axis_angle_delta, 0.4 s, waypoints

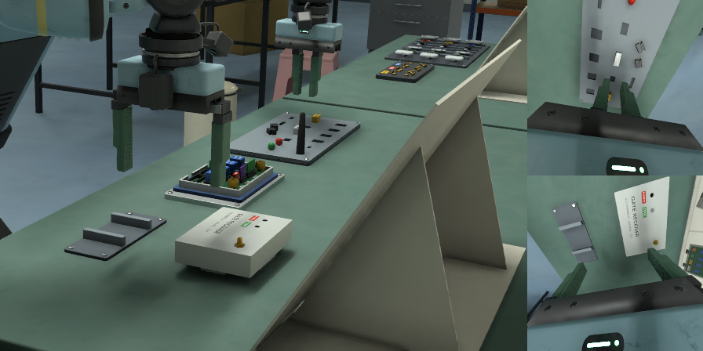R 610 -268 114, 1 0 -100, 100 5 1, 109. L 514 365 85, 0 -1 -100, -100 -5 0, 20. Base. Camera 1104 -1095 412, -39 87 -30, 90 43 5

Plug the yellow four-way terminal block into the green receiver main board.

right position: 0.0 0.1 0.1; rotation: -0.44 -0.01 0.90 0.3
left position: 0.1 6.7 -2.5; rotation: 0.78 -0.56 0.28 0.2
base: 0.0 0.0 0.0
